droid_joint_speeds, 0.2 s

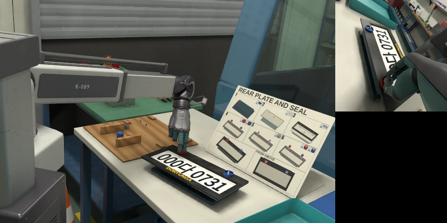R joints 28 80 228 -23 -109 140, 563 -359 878, 1 0 -100, -98 -18 -1, 15, tips 16 34 121, 24 63 123, 6 64 123, -8 29 65, -17 31 56. Torso joints 703. Base. Camera -648 -539 1444, 92 19 -34, 22 -97 8

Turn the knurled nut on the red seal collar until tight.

[0.09, 0.02, 0.051, 0.34, -0.23, 0.56, 1.00, 0.000, 0.000, 0.000, 0.000, 0.000, 0.000, 0.000, 0.000, 0.000, 0.000, 0.000, 0.000, 0.000, 0.000, 0.000, 0.000, 0.000, 0.000, 0.00]
